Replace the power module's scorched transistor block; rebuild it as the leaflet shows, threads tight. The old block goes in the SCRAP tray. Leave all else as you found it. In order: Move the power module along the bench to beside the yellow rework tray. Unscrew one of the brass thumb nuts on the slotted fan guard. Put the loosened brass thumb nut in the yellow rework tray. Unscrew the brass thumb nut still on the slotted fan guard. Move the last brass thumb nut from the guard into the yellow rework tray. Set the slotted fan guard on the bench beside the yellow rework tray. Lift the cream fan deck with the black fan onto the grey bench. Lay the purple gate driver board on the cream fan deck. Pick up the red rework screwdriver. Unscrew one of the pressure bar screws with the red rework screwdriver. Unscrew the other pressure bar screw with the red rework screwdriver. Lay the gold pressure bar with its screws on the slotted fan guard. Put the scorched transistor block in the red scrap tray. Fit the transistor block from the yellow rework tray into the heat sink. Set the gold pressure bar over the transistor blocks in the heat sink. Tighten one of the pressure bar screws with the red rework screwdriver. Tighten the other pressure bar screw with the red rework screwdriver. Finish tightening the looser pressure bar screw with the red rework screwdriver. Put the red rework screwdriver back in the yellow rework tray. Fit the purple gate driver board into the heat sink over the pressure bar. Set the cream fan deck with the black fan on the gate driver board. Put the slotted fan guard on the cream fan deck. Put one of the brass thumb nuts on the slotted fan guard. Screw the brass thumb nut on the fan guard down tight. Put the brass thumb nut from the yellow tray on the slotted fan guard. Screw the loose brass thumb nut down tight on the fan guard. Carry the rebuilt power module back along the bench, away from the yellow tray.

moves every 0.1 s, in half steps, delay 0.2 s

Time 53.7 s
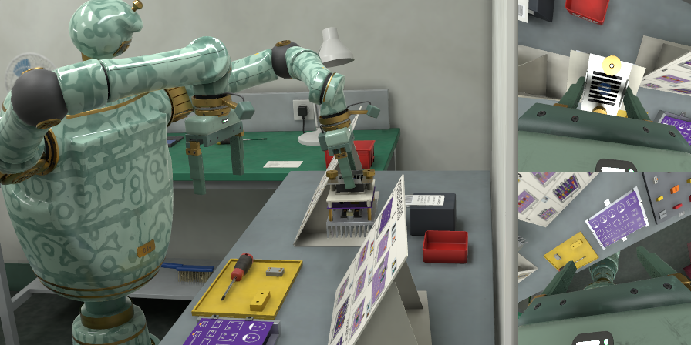C516 R474599591500600500448500415110e409548558 L538630671520598496482500402066e510569743

L476554501
L488556501
L494556502500500500500
L494552502
L494542502
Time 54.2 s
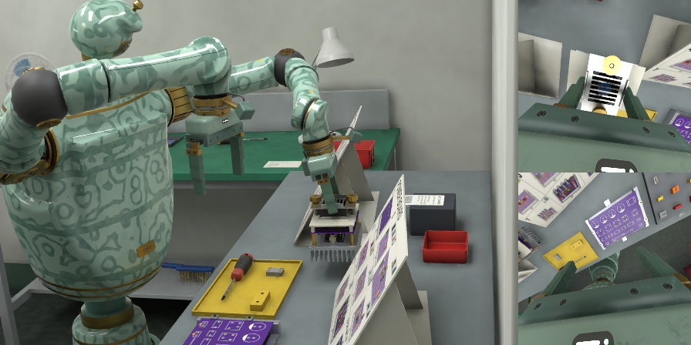C516 R474599591500600500448500415110e409548558 L530645671520598496481500402066e510574744

L496528500
L496518500
L496510500
hold
L498502502500500500520
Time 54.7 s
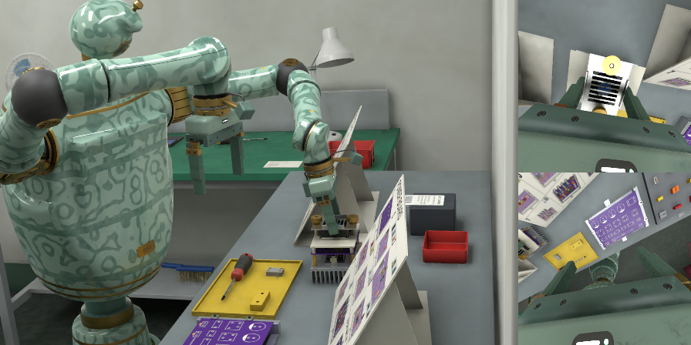C516 R474599591500600500448500415110e409548558 L530656671520598496481500402066e511581743

hold
hold
hold
hold
L498500500
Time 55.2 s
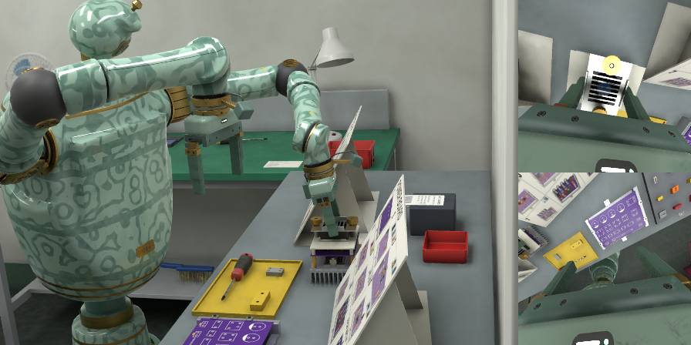C516 R474599591501600500448500415110e409548558 L530657671520598496481500402077e511581742

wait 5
L500500502
hold
L500500500
L500500500
hold
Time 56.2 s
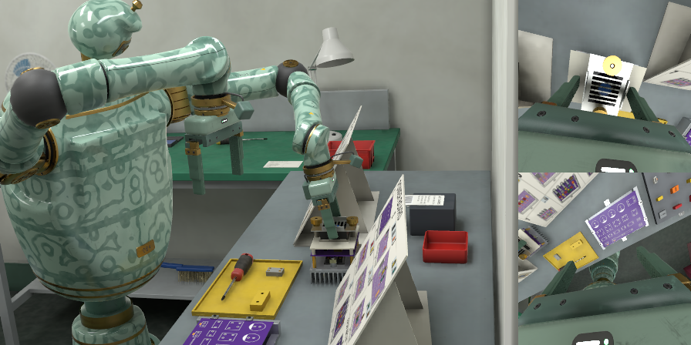C516 R474599591501600500448500415110e409548558 L530657671520598496481500402086e511581742

L500494500
L500472500e498480502
L498446500500504500500
L496432500504516500500
L494434500508536502500
L490456501514566503500
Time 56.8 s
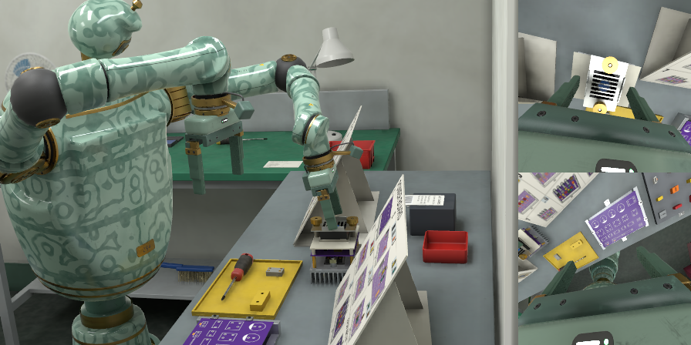C516 R474599591501600500448500415110e409548558 L530650671520598496479500402086e511578743

L488482503518592505500
L484498503520606505500
L484500503518610505460
L484500503516610507460
L484500503514610507469
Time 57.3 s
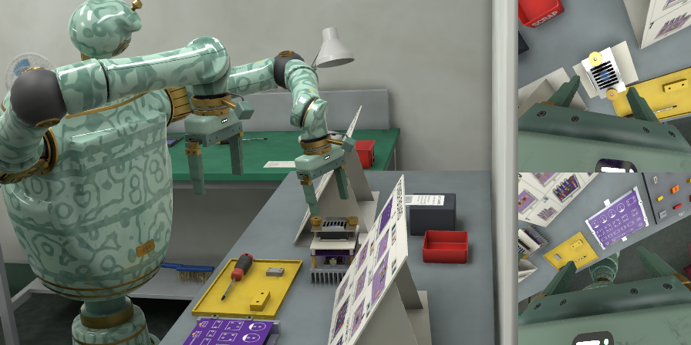C516 R474599591501600500448500415110e409548558 L527643672515599497419511442085e510576744

L484500503512610507500
L484500503512610507500
L484500503510610507500
L484498503508610508500e500508502
L484498503506610508500e500508502
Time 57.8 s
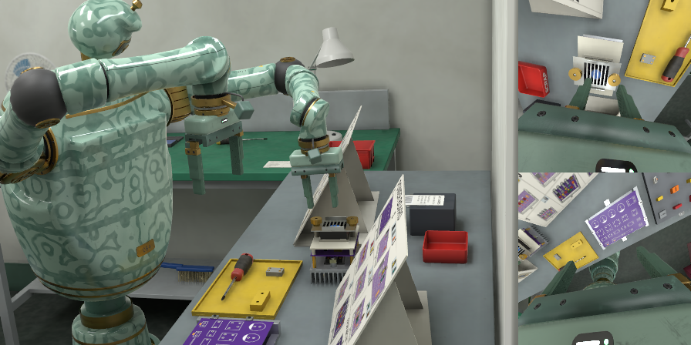C516 R474599591501600500448500415110e409548558 L523643672507600499408507538046e511580745

L484500503504608508500
L488510503502590508500
L492518502500564506500
L494524502500534502500
L496526502500512500500
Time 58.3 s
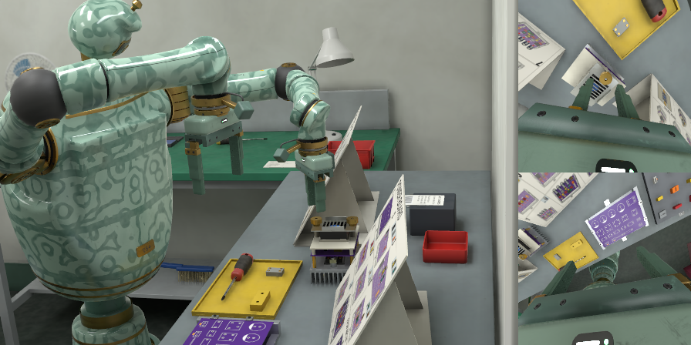C516 R474599591501600500448500415110e409548558 L520644673500600500472500596040e511584745

L498516500
L500506500
hold
hold
L498508500
L498520500
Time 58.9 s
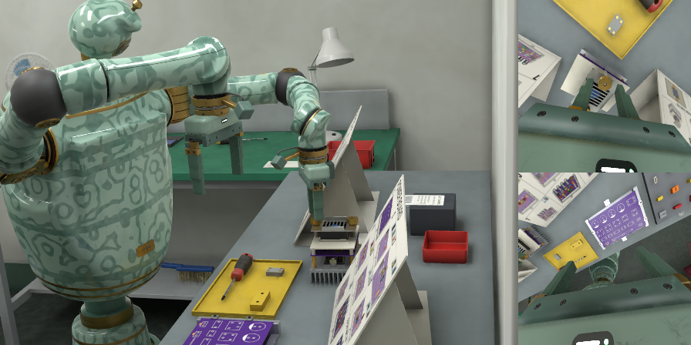C516 R474599591501600500448500415110e409548558 L519649673500600500482500598040e511587745

L500524500
L500520500
L500512500
L498504500500500500460
hold
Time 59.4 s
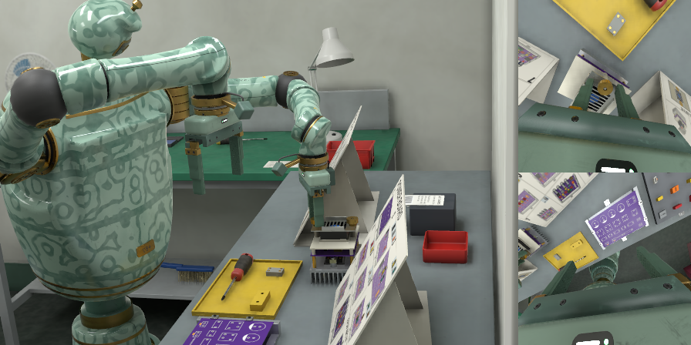C516 R474599591501600500448500415110e409548558 L520653673500600500482500598040e511589745

hold
hold
L498498500500492500500
L500498500500452500500
L500498500500414498500
